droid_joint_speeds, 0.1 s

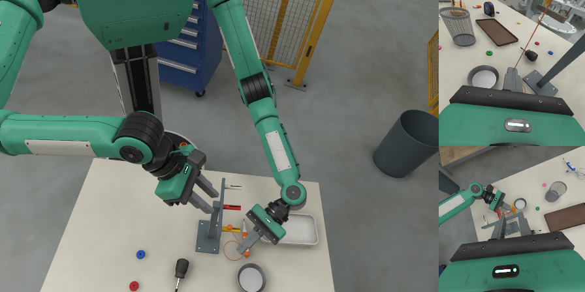R joints 73 28 -68 91 -110 62 8, 719 -23 1177, 41 51 -75, 77 -64 -2, 28. L joints 43 9 -25 43 91 -62 93, 774 67 923, 28 -88 -39, -95 -30 0, 0. Torso joints 797. Base. Camera 975 -173 1752, -53 31 -79, 41 91 9

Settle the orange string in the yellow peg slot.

[0.00, 0.00, 0.00, 0.00, 0.00, 0.00, 0.00, 0.75, -0.02, 0.00, -0.01, 0.05, -0.02, 0.02, 0.04, 1.00, 0.000, 0.000, 0.000, 0.00]
